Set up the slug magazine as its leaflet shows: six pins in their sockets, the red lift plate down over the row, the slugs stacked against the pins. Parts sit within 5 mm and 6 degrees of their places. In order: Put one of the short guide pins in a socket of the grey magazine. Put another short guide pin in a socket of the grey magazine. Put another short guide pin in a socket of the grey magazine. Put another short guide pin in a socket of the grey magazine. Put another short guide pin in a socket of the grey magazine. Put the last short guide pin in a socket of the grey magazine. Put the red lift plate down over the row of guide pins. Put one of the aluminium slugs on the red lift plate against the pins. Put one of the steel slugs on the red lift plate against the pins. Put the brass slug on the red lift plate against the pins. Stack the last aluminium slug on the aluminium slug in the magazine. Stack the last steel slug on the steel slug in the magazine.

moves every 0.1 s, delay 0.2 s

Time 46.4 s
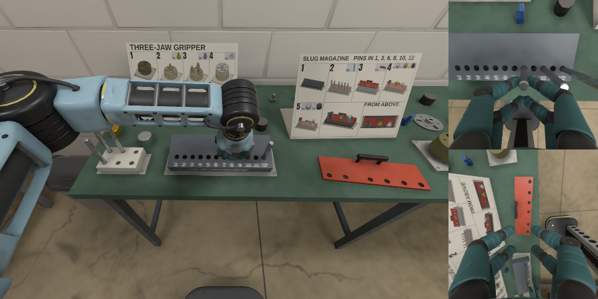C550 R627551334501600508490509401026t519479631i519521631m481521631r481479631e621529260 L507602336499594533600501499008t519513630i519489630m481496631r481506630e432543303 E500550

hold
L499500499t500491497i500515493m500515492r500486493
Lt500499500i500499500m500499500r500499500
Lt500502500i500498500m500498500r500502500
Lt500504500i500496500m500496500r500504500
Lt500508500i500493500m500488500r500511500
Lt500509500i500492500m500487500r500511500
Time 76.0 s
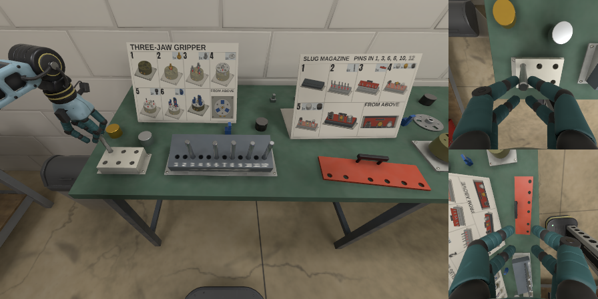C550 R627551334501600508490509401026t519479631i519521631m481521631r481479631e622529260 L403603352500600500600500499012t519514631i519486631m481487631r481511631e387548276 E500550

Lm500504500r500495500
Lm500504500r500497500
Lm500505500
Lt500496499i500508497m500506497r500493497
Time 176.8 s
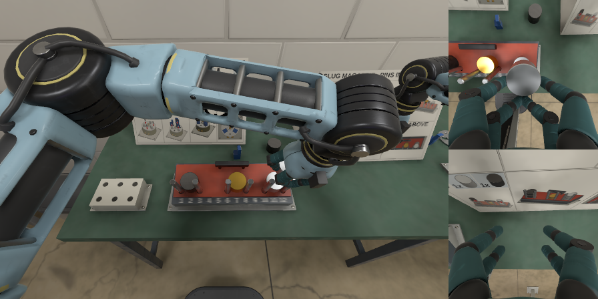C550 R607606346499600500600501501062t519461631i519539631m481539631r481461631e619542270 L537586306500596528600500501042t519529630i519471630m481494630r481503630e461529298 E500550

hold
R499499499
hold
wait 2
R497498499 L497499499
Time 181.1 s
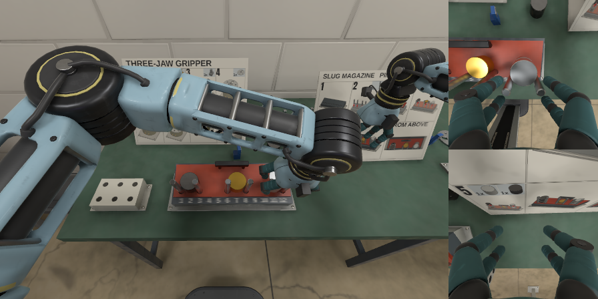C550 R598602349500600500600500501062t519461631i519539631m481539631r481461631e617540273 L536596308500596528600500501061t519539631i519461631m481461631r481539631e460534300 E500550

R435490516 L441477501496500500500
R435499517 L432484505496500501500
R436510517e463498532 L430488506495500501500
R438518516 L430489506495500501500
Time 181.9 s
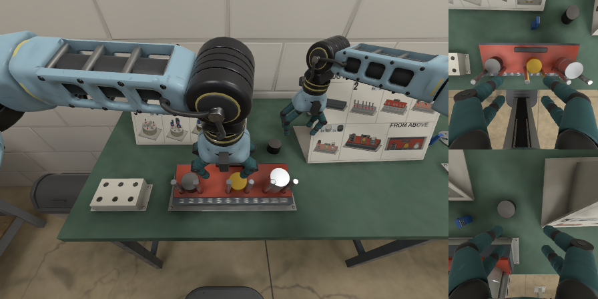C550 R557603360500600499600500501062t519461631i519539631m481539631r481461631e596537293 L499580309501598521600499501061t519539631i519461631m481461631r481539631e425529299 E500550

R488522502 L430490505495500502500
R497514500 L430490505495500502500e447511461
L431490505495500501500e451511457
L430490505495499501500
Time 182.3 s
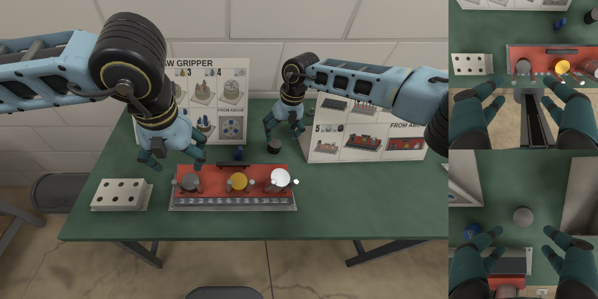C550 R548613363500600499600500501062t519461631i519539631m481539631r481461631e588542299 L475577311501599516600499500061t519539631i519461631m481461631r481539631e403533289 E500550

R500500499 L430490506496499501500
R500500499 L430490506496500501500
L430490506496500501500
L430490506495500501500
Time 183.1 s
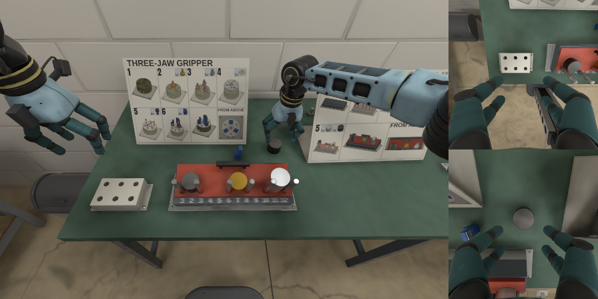C550 R548614363500600500600500501062t519461631i519539631m481539631r481461631e588542299 L428570315501600506600499500061t519539631i519461631m481461631r481539631e380542261 E500550

L439491504496500501500
L449493504
L466495502498500502500
L480497501e500497498
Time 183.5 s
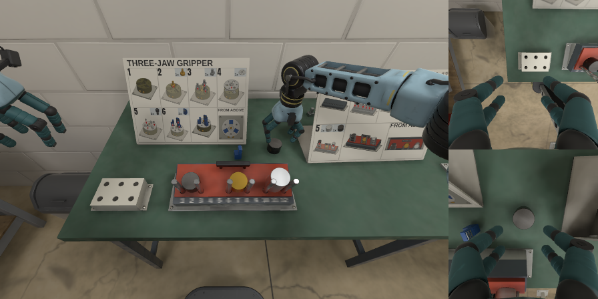C550 R548614363500600500600500501062t519461631i519539631m481539631r481461631e588542299 L406566317501600501600499500061t519539631i519461631m481461631r481539631e377544254 E500550

hold
L497499499
hold
L500500499500500500500
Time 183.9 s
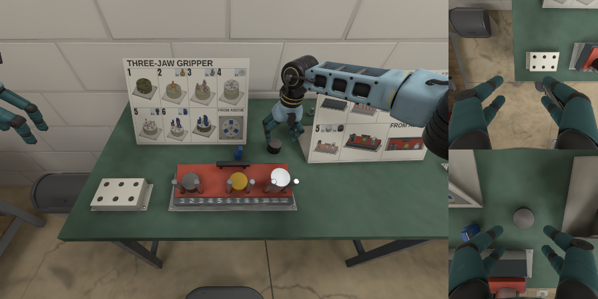C550 R548614363500600500600500501062t519461631i519539631m481539631r481461631e588543299 L398566318500600500600500500061t519539631i519461631m481461631r481539631e377544252 E500550

hold
L501499499
hold
hold
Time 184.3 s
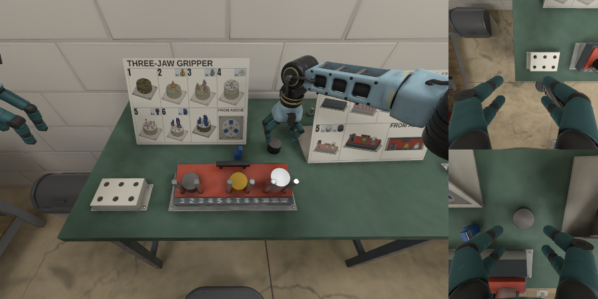C550 R548614363500600500600500501062t519461631i519539631m481539631r481461631e588543299 L398566318500600500600500500061t519539631i519461631m481461631r481539631e377544252 E500550

R503500499 L503498499
hold
L503499499
hold
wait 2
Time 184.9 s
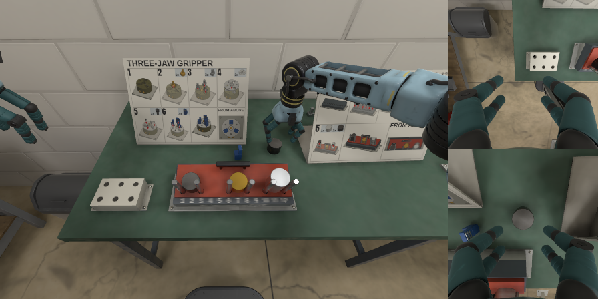C550 R549614363500600500600500501062t519461631i519539631m481539631r481461631e588543299 L399565318500600500600500500061t519539631i519461631m481461631r481539631e377544252 E500550

R501510497
R501521497
R500530497500501500500
R500532497
R500529498
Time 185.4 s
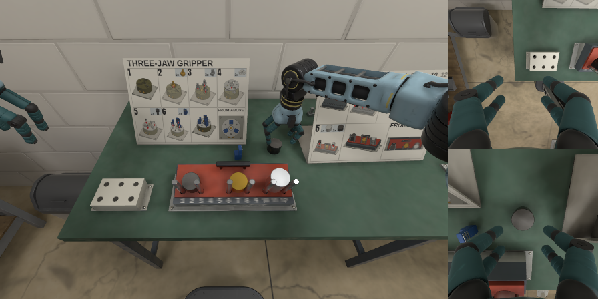C550 R549617363500600500600500501062t519461631i519539631m481539631r481461631e588544299 L399566318500600500600500500061t519539631i519461631m481461631r481539631e377544253 E500550

R501524498
R501517498
R501510498
R501505498
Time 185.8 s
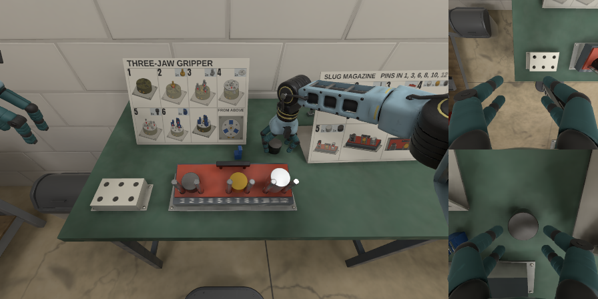C550 R549627362500600500600500500062t519461631i519539631m481539631r481461631e587549300 L399566318500600500600500500061t519539631i519461631m481461631r481539631e377544252 E500550

hold
hold
R501500499
hold
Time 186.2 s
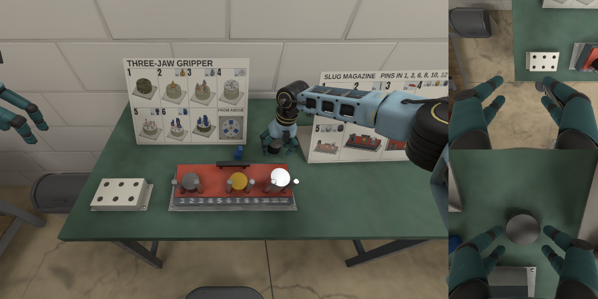C550 R549630362500600500600500500062t519461631i519539631m481539631r481461631e587550300 L399566318500600500600500500061t519539631i519461631m481461631r481539631e377544252 E500550

hold
Rt500505500i500495500m500495500r500505500
hold
Rt500505500i500495500m500495500r500505500
Rt500505500i500495500m500495500r500505500
Rt500505500i500495500m500495500r500505500
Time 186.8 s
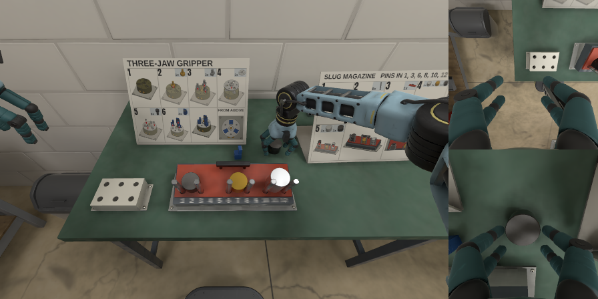C550 R549630362500600500600500500055t519465631i519536631m481536631r481464631e587550300 L399566318500600500600500500061t519539631i519461631m481461631r481539631e377544252 E500550

Rt500505500i500495500m500495500r500505500
Rt500499500i500495500m500495500r500505500
Ri500501500m500495500r500505500
Rm500495500r500505500
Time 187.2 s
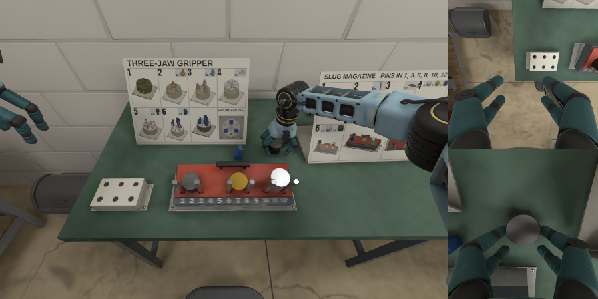C550 R549630362500600500600500500047t519469631i519532631m481531631r481469631e587550300 L399566318500600500600500500061t519539631i519461631m481461631r481539631e377544252 E500550

Ri500501500m500495500r500505500
Rm500495500r500505500
Rm500495500r500505500
Rm500495500r500505500
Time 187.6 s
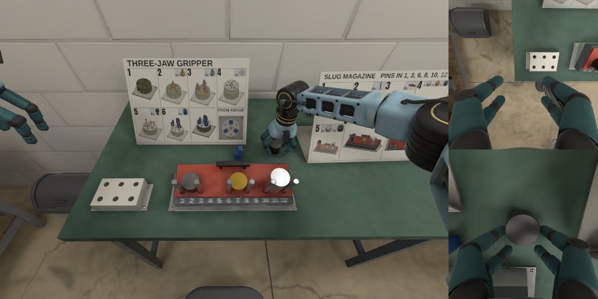C550 R549630362500600500600500500049t519467631i519532631m481526631r481474631e587550300 L399566318500600500600500500061t519539631i519461631m481461631r481539631e377544252 E500550

Rm500495500r500505500
Rm500495500r500505500
Rm500495500r500505500
Rm500495500r500505500
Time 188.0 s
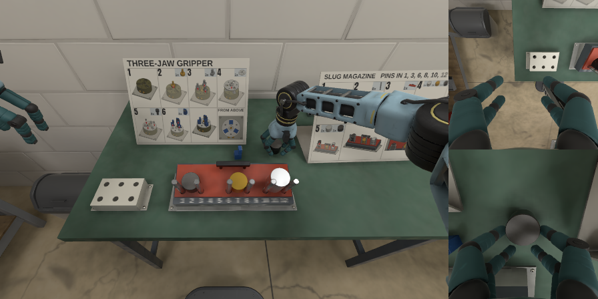C550 R549630362500600500600500500049t519467631i519532631m481520631r481480631e587550300 L399566318500600500600500500061t519539631i519461631m481461631r481539631e377544252 E500550

Rm500495500r500505500
Rm500495500r500505500
Rm500495500r500505500
Rm500495500r500505500
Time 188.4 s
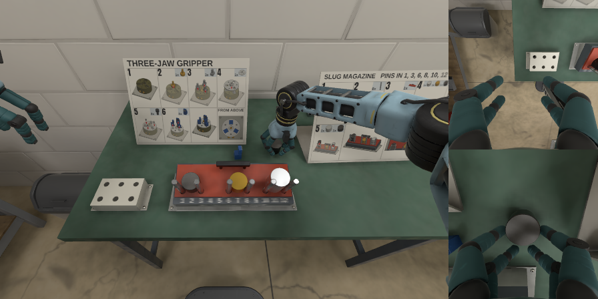C550 R549630362500600500600500500049t519467631i519532631m481514631r481486631e587550300 L399566318500600500600500500061t519539631i519461631m481461631r481539631e377544252 E500550

Rm500495500r500505500
Rm500495500r500505500
Rm500497500r500503500
Rt500514497i500478495m500482490r500518490
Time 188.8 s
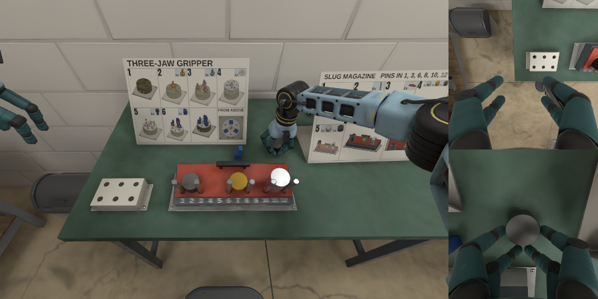C550 R549630362500600500600500500049t519467631i519532631m481509631r481491631e587550300 L399566318500600500600500500061t519539631i519461631m481461631r481539631e377544252 E500550

Rt500505500i500495500m500497500r500503500
Rt500505500i500492499m500492497r500508497
Rt500519495i500472491m500474484r500526484
Rt500532488i500454477m500460466r500540466
Rt500535485i500450471m500457459r500543459
R501492499t500535485i500449470m500457459r500543459
R501480499
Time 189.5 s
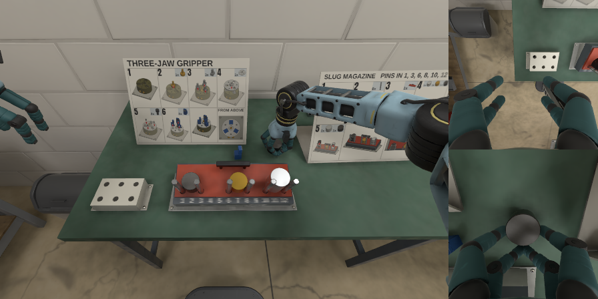C550 R549630362500600500600500500043t519470631i519529631m481505631r481495631e587550300 L399566318500600500600500500061t519539631i519461631m481461631r481539631e377544252 E500550

R501464498i500449469
R499452497e504475496
R491447490501500500500
R479451480503500500500
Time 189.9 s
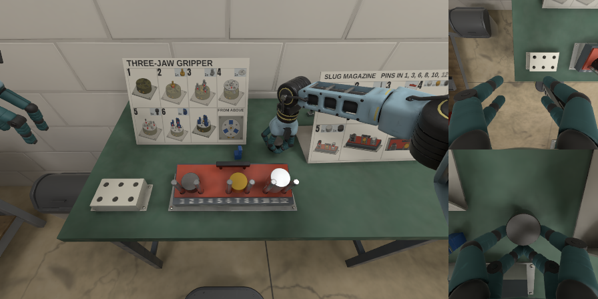C550 R549625362500600500600500500042t519471630i519529631m481504631r481495631e588548299 L399566318500600500600500500061t519539631i519461631m481461631r481539631e377544252 E500550

R466460470504500500500
R458468462505500500500
R453473458505500500500
R451476457505500500500 L501499498
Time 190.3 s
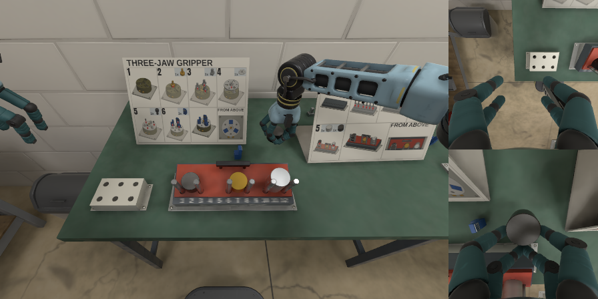C550 R543609357500600502600500500042t519471630i519529631m481504631r481495631e590538297 L399565318500600500600500500061t519539631i519461631m481461631r481539631e377544252 E500550

R451476457505500500500
R451476457506500500500
R451476457506500500500
R451477456506500501500e474479502
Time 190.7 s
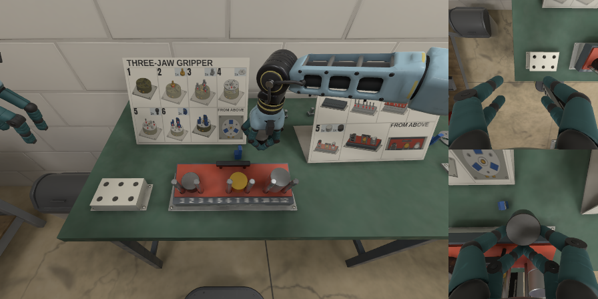C550 R526601344501600509600499500042t519471630i519529631m481504631r481495631e588531296 L399565318500600500600500500061t519539631i519461631m481461631r481539631e377544252 E500550

R451477457505499501500e469478501
R451477457505499501500
R451477457505500500500
R451477457506500500500
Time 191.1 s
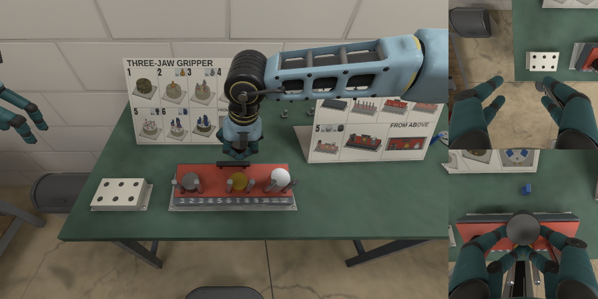C550 R509594330500599516600500500042t519471630i519529631m481504631r481495631e580524297 L399565318500600500600500500061t519539631i519461631m481461631r481539631e377544252 E500550

R452477457506500500500
R452477457506499501500
R458485463505499501500
R468497474504500501500
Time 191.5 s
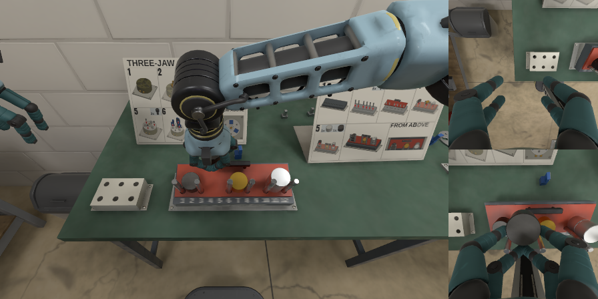C550 R492586316501598522600499500042t519471630i519529631m481504631r481495631e567517296 L399565318500600500600500500061t519539631i519461631m481461631r481539631e377544253 E500550

R481507486
R492509495
R498506499
hold
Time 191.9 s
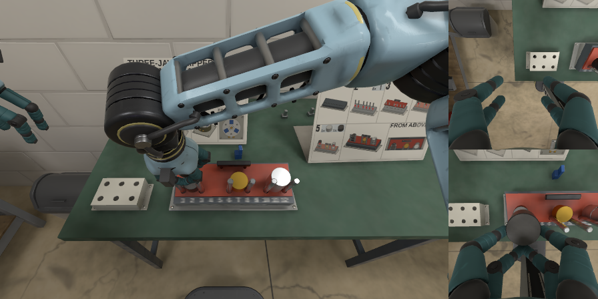C550 R480584306501596527600499500042t519471630i519529631m481504631r481495631e555514294 L399565318500600500600500500061t519539631i519461631m481461631r481539631e378544253 E500550

R501499498
hold
hold
R501498499501500500500
